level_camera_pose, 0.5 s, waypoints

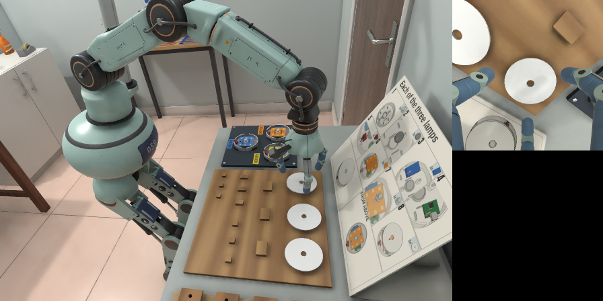R 126 562 585, -2 100 0, 2 0 100, 91, tips 0 -54 147, 47 27 147, -46 26 147. Base. Camera 617, -9 61 79, 99 14 0
R531641396498600500502500600091t500500500i500500500m500500500 B500500500

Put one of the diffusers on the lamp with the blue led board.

R531649397500600500502500600092t500499500
